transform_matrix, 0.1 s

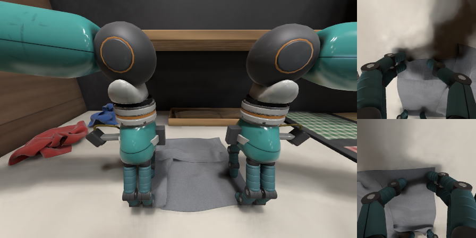R 372 -130 17, -2 0 -100, -100 0 2, 37, tips 0 -27 145, 12 27 146, -12 26 147. L 369 64 18, -1 0 -100, 100 1 -1, 37, tips 0 28 146, 12 -27 147, -12 -27 147. Base. Head 0 25. Camera 200 0 246, 91 0 -42, 0 -100 0
right matrix: -0.003 -1.000 -0.019 0.372 -1.000 0.003 0.004 -0.130 -0.004 0.019 -1.000 0.017; gripper: 0.037; thumb: 0.000 -0.027 0.145; index: 0.012 0.027 0.146; middle: -0.012 0.026 0.147
left matrix: -0.007 1.000 -0.013 0.369 1.000 0.007 -0.003 0.064 -0.003 -0.013 -1.000 0.018; gripper: 0.037; thumb: 0.000 0.028 0.146; index: 0.012 -0.027 0.147; middle: -0.012 -0.027 0.147
base: 0.000 0.000 0.000
head: -0.001 0.438

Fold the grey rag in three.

right matrix: -0.003 -1.000 -0.019 0.371 -1.000 0.003 0.003 -0.130 -0.003 0.019 -1.000 0.015; gripper: 0.040; thumb: 0.000 -0.029 0.146; index: 0.012 0.029 0.147; middle: -0.012 0.027 0.147
left matrix: -0.009 1.000 -0.015 0.369 1.000 0.009 -0.004 0.064 -0.004 -0.015 -1.000 0.014; index: 0.012 -0.026 0.146
